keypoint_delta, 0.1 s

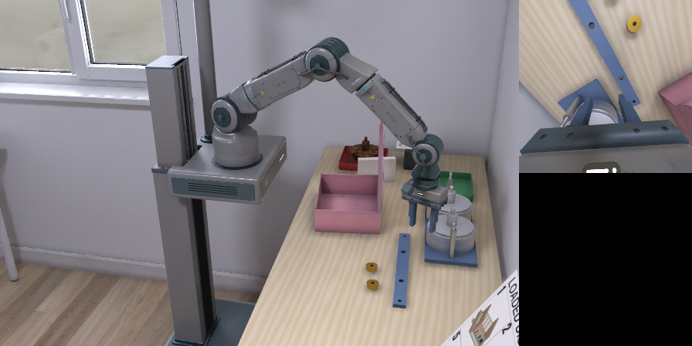R 410 850 1408, 2 100 1, -76 0 65, 48. Base. Camera 958, -2 43 90, 100 5 0

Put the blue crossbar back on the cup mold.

R463531469509500515486500478 B500500500
